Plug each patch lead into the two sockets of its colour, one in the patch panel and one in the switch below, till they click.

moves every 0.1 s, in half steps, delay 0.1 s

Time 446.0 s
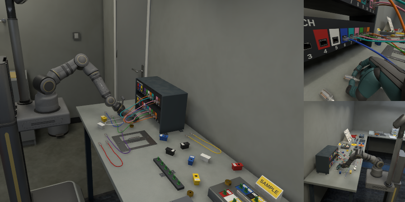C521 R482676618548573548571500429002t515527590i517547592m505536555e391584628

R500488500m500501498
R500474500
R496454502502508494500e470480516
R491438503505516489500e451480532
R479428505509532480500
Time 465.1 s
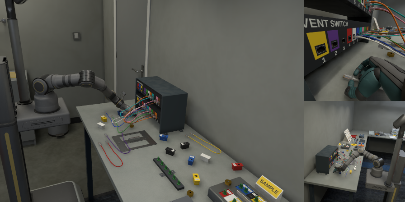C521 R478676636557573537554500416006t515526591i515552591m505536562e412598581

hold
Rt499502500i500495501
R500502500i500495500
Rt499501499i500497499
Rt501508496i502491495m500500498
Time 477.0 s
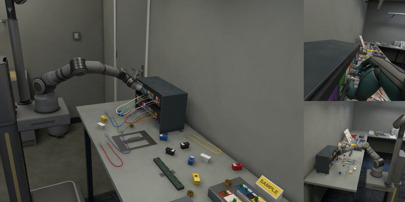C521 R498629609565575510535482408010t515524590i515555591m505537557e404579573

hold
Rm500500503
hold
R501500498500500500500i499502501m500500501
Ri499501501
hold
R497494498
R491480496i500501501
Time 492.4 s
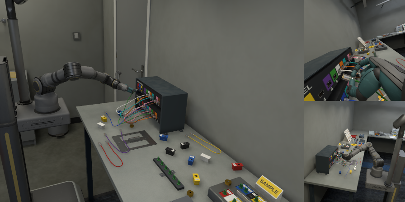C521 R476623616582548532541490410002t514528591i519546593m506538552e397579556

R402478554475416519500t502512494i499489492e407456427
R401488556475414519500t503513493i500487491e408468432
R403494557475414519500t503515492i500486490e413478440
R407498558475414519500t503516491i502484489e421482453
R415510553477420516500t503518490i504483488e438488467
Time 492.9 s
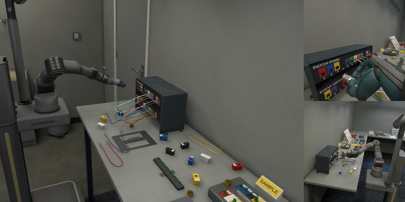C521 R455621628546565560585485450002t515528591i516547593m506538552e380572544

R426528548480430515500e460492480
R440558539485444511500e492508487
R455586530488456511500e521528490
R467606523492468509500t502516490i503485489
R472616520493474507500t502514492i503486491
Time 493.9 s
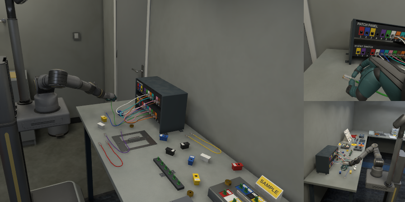C521 R437657639503578562600493504002t514528591i516547593m506538552e389590539

R483600510495486504500
R488580506496490502500
R493560503t502516491i503484489
R496540502t502515491i503485489
R500526500t501511494i502489493
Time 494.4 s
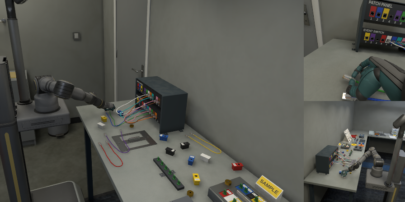C521 R434673641498580561599494511002t514528591i516547593m506538552e394603540

Rt501509495i502490494
Rt500510495
Rt500512494i503488492
Rt500513493i503487491
Rt500515492i503485490
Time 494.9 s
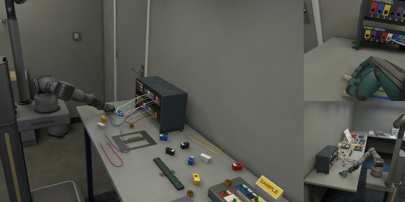C521 R434674640497580560599495511002t516528591i515547593m506538552e394603540

Rt500516491i504484489
hold
Rt500508497i502492496
Rt500499500i500501500
hold
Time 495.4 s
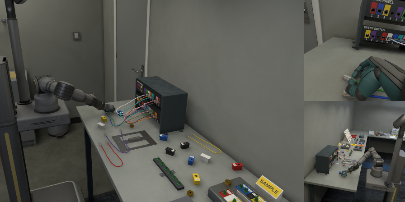C521 R434674640497580560599495511002t516528591i517547593m506538552e394603540

Rt499497500i498502500
Rt499496500i499502499
Rt498494501i499504500
Rt497491501i499508499m500499504
Rt496491501m500498506
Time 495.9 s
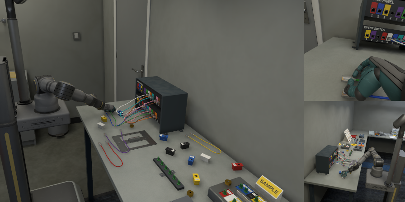C521 R434675640497580560599495511008t518525590i515552593m506538553e394603540

Rt495492501i500504499m500499507
Rt494493501m500500506
Rt493495501
Rt493496501m500500503
Rt492496501
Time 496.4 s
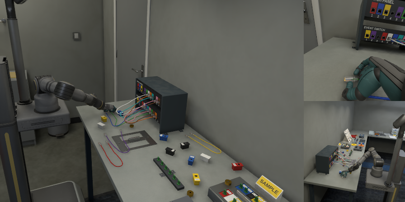C521 R434674641497580560599495511014t517520590i515556592m506537561e394603540

Rt492497501
Rt492497501
R500506500t492497501
Rt492497501
Rt491498501
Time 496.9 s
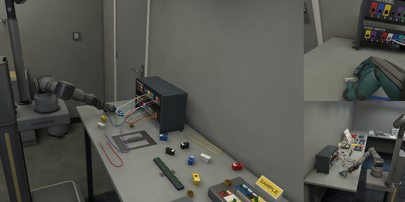C521 R434674641497580560599495511013t516520590i515556592m506536562e394603540

R500504500t490489500i499507499
R501498498t489488500
R499492497t489487500
R499482497t492489500
R502468494503500499500t500499500i501495500
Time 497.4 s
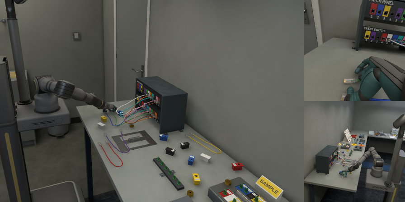C521 R434673640497580560599495511027t508510591i514563591m506536562e394601540

R512446489504500501500t506511500i501495500
R524428480509502504500e466436489
R535418473513502506500i500498500e458426491
R538420473513502509500t501500500e457430495
R536434476512502508500t500500499i500494498m500500499e464438500
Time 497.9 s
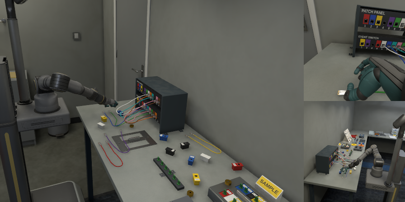C521 R438660637495576565600498510015t513520591i514557591m506536562e387589539

R528452480510502507500t500498499i500499500m499500500
R517472490t501503500
R509486494t501505499i500497500m500500499
Rt501500500i500501501m500500501
Rt501501500
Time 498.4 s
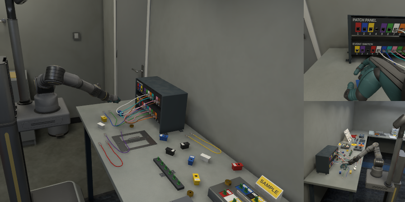C521 R442653634494573568600500509011t514522590i515554591m505536561e384583539

hold
R499502502t500501500
R494516505497488498500
R488534511492472497500
R483556518488454497500
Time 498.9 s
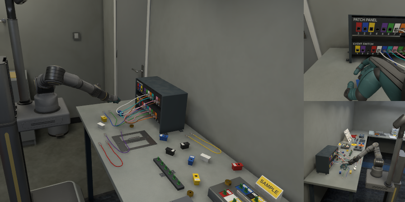C521 R441655635491574567599500514012t515522590i515556592m505536563e385583540

R478572521485440494500
R475580522485440494500
R475578522486448495500
R480566518489464498500
R487554515
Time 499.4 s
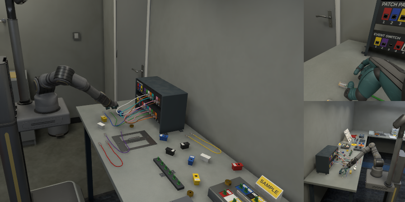C521 R436670639471580552587500549012t515522590i515556592m505536563e395585548

R493540510
R495528507
R498516503
Rt500501500i500498500
R500502500500500500500t500505500i500495500
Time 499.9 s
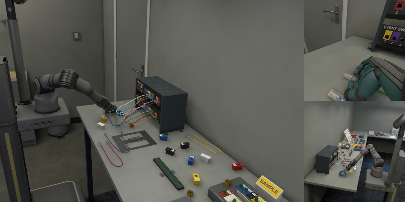C521 R435676640470581550586500552012t515522590i515556591m505536563e397590549

hold
Ri500495500
Ri501495500
Rt500502500i501495500
Ri501495500
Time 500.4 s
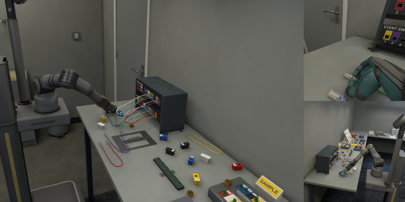C521 R434676640470581550585500552003t515527590i516549592m505536563e397590549

Rt500499500i500499500
Rt500506497i501493496m500500498
Rt501512494i502488492m500500497
Rt501515492i502486491
Rt501510496i502490495m500500497
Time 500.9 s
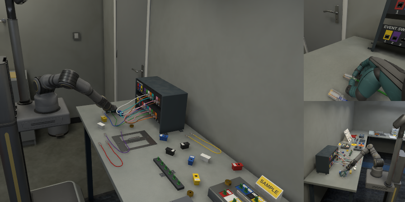C521 R434676640470581550586500552002t515528590i516547591m505536560e397590549

Rt500507498i501493497
Rm500500497
hold
Ri500493496m500500497
hold
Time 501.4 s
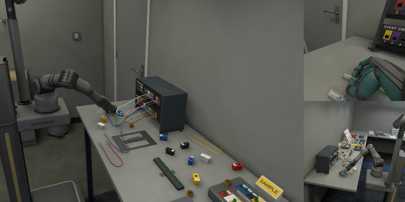C521 R434676640469581550586500552001t515528590i517547592m505536557e397590549

R502496501
R502482501t501508496i502492495m500500498
R504464498501504498500
R510444492504514498500t500506497i501493496
R520432485508530496500m500501499
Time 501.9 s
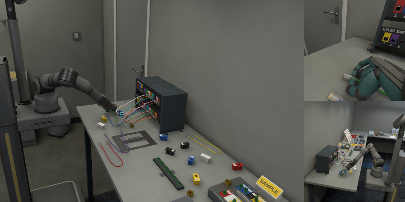C521 R435671640471581551587499550001t515528590i518547592m505536554e395586548

R531428475513550495500
R541428468517566492500
R549430461520578492500t501507497
R554430457521584490500t501509496i502491495e459578436
R555430455522588489500t501511495i502489494
